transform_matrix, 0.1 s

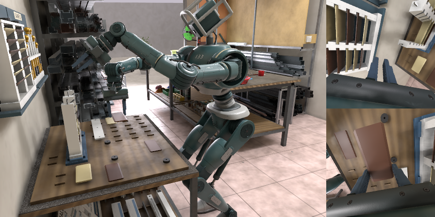R 556 64 178, 0 0 -100, 100 -1 0, 57. L 705 182 423, 81 -1 -58, -58 0 -81, 13. Base. Camera 701 1150 532, -31 -90 -30, -94 34 -3
right matrix: 0.008 1.000 0.002 0.556 1.000 -0.008 0.005 0.064 0.005 0.002 -1.000 0.178; gripper: 0.057
left matrix: -0.012 -0.580 0.814 0.705 -1.000 0.002 -0.013 0.182 0.006 -0.815 -0.580 0.423; gripper: 0.013
base: 0.000 0.000 0.000

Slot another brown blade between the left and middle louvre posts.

right gripper: 0.045
base: 0.000 0.024 -0.002
